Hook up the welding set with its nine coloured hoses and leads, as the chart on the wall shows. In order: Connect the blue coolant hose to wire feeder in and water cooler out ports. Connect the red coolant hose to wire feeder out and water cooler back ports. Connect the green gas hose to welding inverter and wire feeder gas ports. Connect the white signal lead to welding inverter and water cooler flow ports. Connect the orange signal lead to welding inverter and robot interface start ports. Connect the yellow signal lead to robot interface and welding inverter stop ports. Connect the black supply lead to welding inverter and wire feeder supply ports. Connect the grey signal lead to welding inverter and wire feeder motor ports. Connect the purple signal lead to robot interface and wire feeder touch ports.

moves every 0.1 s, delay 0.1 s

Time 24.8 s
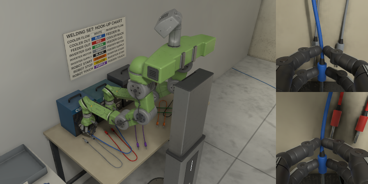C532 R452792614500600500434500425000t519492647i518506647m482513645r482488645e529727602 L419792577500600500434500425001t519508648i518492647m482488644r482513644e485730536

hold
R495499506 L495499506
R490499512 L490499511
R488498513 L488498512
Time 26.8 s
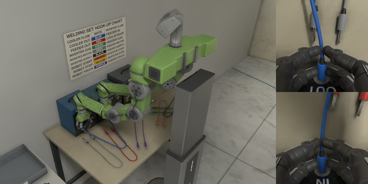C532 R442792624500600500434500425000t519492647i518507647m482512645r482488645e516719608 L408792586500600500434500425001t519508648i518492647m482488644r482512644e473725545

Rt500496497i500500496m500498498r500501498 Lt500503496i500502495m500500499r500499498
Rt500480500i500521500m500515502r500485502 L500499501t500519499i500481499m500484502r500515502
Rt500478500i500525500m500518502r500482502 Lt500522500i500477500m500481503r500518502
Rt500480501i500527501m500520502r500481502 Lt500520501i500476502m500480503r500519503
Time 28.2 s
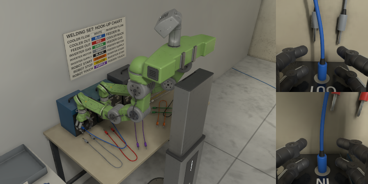C532 R442791623500600500434500425044t519470647i518530646m482530647r482470647e518720607 L409790586500600500434500425044t519530647i518470647m482470647r482530647e475726544

R516471486 L517467482
R517465481 L519461477
R518463477500501499500 L519459472499502499500
R521472470500503499500 L518465465499508499500
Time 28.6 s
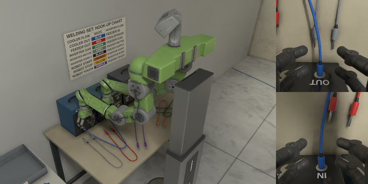C532 R448779617499600500434499425044t519470647i518530646m482530647r482470647e525722604 L415777578499600500434500425044t519530647i518470647m482470647r482530647e482724538

R523487465500505499500 L516475460499513499500
R523508465500507499500 L512487463499514499500
R520526467499509499500 L507496472499512499500
R518536469499509499500 L503500485499507499500
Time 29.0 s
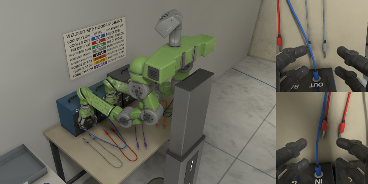C532 R457773603499600501429500430044t519470647i518530646m482530647r482470647e533724598 L422765563499600500423499436044t519530647i518470647m482470647r482530647e490722531

R516535473500508500500
R514527480500507500500
R510518486499505500500
R506509492
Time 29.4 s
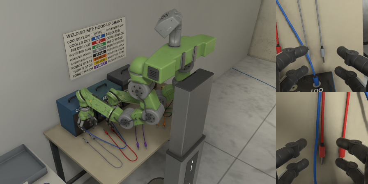C532 R463787591500600501421501439044t519470647i518530646m482530647r482470647e540732594 L422766559500600500419500441044t519530647i518470647m482470647r482530647e491722529

hold
hold
hold
R495504508t500503500i500498500m500497500r500503500
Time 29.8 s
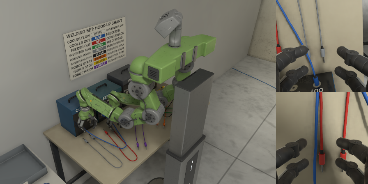C532 R464789589500600500419500441044t519470647i518530646m482530647r482470647e541733594 L422766559500600500419500441044t519530647i518470647m482470647r482530647e491722530

R489510517499500500500t500505500i500496500m500495500r500505500
R482516526499500499500t500505500i500496500m500495500r500505500
R478520531498500499500t500505500i500496500m500495500r500505500
R482520527t500504500i500496500m500496500r500505500
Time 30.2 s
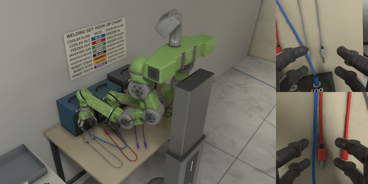C532 R460794596501600499419501441037t519474647i518527646m482526647r482473647e536732596 L422766559500600500419500441044t519530647i518470647m482470647r482530647e491722530

R489520518i500496500
R495519509500499501500t500505498i500493498m500492498r500507498
R499516503t500501500i500499500m500499500r500501500
R502509500500500501500i500499500
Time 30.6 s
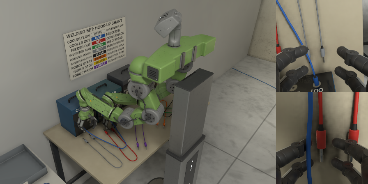C532 R454803604503600497420500440028t519479646i518522646m482521646r482479646e529730600 L422766559500600499419500441044t519530647i518470647m482470647r482530647e491722529

R502503500t500498501i500501501 L502499500
Rt500504500i500497501m500497501r500503501
Rt500505500
Ri500496500
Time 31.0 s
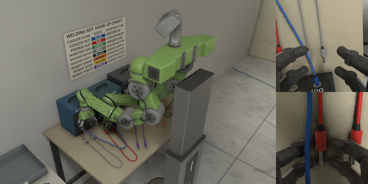C532 R453805604501600497420500440026t519479647i518521646m482519646r482481646e528730600 L422766559500600500419500441044t519530647i518470647m482470647r482530647e491722529

Rt500505500i500495500m500496500r500504500
Rt500505500i500495500m500495500r500504500
Rt500505500i500495500
Rt500502500i500495500m500496501r500504501
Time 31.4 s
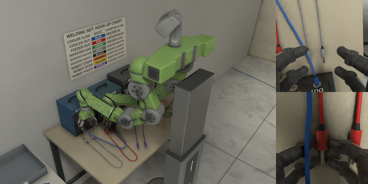C532 R453805604501600498420499440015t519486647i518516647m482516646r482484646e529730600 L422766559500600500419500441044t519530647i518470647m482470647r482530647e491722529

Rt500499500i500500499m500496501
Ri500500499m500496500r500504500
Rm500495500r500505500
Rm500494500r500505500
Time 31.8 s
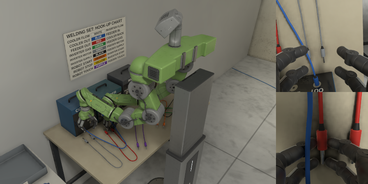C532 R453804604501600497420499440015t519485647i518516647m482512647r482487647e529730600 L422766559500600500419500441044t519530647i518470647m482470647r482530647e491722529

Rr500504500
Rt500506498i500493498m500493497r500506497
Rt500518492i500477490m500478488r500522488
Rt500527486i500465480m500465477r500535478
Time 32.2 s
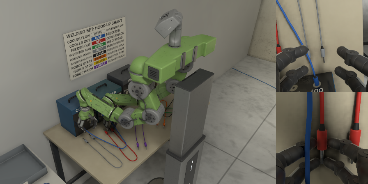C532 R453804604501600497420499440014t519486647i518515646m482509647r482490647e529731600 L422766559500600500419500441044t519530647i518470647m482470647r482530647e491722529

Rt500528483i500462476m500463473r500537474
R503499502501501500500m500463474
R502494504502501501500t500527484r500536475
R500493509502501501500m500467477r500532478
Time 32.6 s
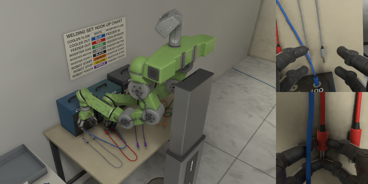C532 R453804605501600498420499441009t519489646i518514645m482504644r482495644e529731600 L422766559500600500419500441044t519530647i518470647m482470647r482530647e491722529

R496494516501502501500
R496499517501503501500
R497504512
R499505506500501500500t499524487i500466480m500471480r500529481
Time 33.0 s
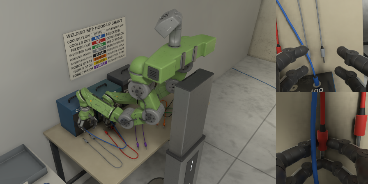C532 R452803610500600500418500443009t519489646i518514645m482504644r482495644e528730601 L422766559500600500419500441044t519530647i518470647m482470647r482530647e491722529

R501502502t499511494i500481491m500487492r500512493
Rt500495500i500501500m500509501r500491501
Rt500490501i500508501m500517502r500483503
Rt500490501i500510501m500518503r500482503
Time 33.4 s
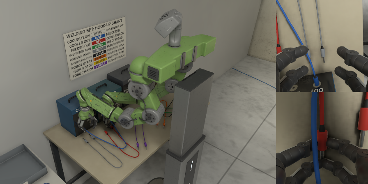C532 R451804612500600500417500444011t518487646i518513645m482505644r482494644e527730602 L422766559500600500419500441044t519530647i518470647m482470647r482530647e491722529

Rt500492501i500510501
Rt500497501i500504501m500505501r500495501
R501499500t500501500
Rt500501500i500499500
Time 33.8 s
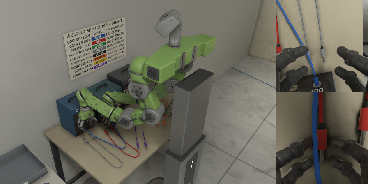C532 R451804612500600500417500444029t519478647i518523647m482522647r482477647e527730602 L422766559500600500419500441044t519530647i518470647m482470647r482530647e491722529

Rr500501500
R501495500
R502486500i500499500
R505480495t500495500i500505500m500505500r500495500
R511479486t500492500i500507500m500508500r500492500
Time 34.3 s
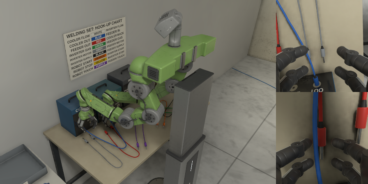C532 R452801612500600500417500444029t519478647i518522647m482522647r482478647e528730602 L422766559500600500419500441044t519530647i518470647m482470647r482530647e491722529

R518478477i500507500
R523480470
R523483469
R518488476
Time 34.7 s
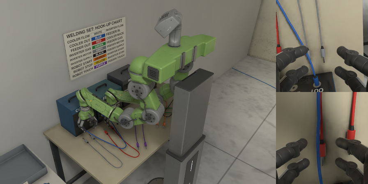C532 R459792601499600500417499444043t519470647i518529647m482530647r482471647e535732598 L422766559500600500419500441044t519530647i518470647m482470647r482530647e491722529

R511493486
R505497495
hold
hold
